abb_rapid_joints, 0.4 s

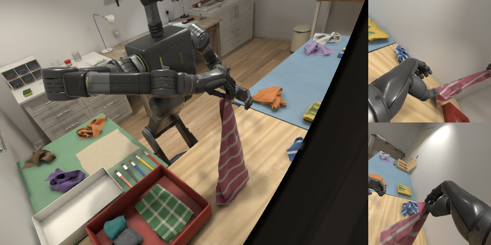R joints 134 54 -128 107 -13 26 120, 465 -107 1225, 21 47 -86, 35 78 52, 0, tips 15 40 124, 21 55 126, 3 55 126, -13 49 122, -28 51 110. L joints -22 38 -18 133 142 12 -28, 356 116 1010, 45 -89 0, -89 -45 0, 45, tips 15 -17 124, 21 -77 126, 4 -77 126, -12 -77 122, -27 -79 109. Torso joints 356. Base. Camera 845 -559 1619, -63 44 -64, 67 72 -17
T_ROB_R: MoveAbsJ [133.9,54.0,-128.1,106.9,-12.8,26.5,119.7], vmax, fine, tool0;
T_ROB_R: g_MoveTo 0.0;
T_ROB_R: Set_thumb [15.1,40.4,123.6];
T_ROB_R: Set_index [20.9,54.5,126.0];
T_ROB_R: Set_middle [3.3,55.4,125.6];
T_ROB_R: Set_ring [-12.8,48.7,122.0];
T_ROB_R: Set_little [-27.7,50.5,109.5];
T_ROB_L: MoveAbsJ [-22.4,37.7,-18.3,132.5,141.9,11.8,-28.0], vmax, fine, tool0;
T_ROB_L: g_MoveTo 45.0;
T_ROB_L: Set_thumb [14.6,-16.8,124.3];
T_ROB_L: Set_index [20.9,-76.9,125.7];
T_ROB_L: Set_middle [4.1,-76.6,125.6];
T_ROB_L: Set_ring [-12.4,-76.9,121.9];
T_ROB_L: Set_little [-27.3,-79.3,109.5];
Set_torso [355.6];
Set_base [0.0,0.0,0.0];

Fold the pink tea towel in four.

T_ROB_R: MoveAbsJ [139.2,54.8,-126.8,108.6,-11.0,24.5,123.9], vmax, fine, tool0;
T_ROB_R: Set_thumb [16.7,53.7,118.6];
T_ROB_R: Set_index [20.0,44.7,122.1];
T_ROB_R: Set_middle [3.8,50.5,123.3];
T_ROB_R: Set_ring [-12.8,49.5,121.9];
T_ROB_R: Set_little [-27.6,51.0,109.5];
T_ROB_L: g_MoveTo 44.9;
T_ROB_L: Set_thumb [14.8,-17.0,124.3];
T_ROB_L: Set_index [20.9,-76.5,125.7];
T_ROB_L: Set_middle [4.1,-76.3,125.5];
T_ROB_L: Set_ring [-12.4,-77.1,122.0];
T_ROB_L: Set_little [-27.3,-79.4,109.5];
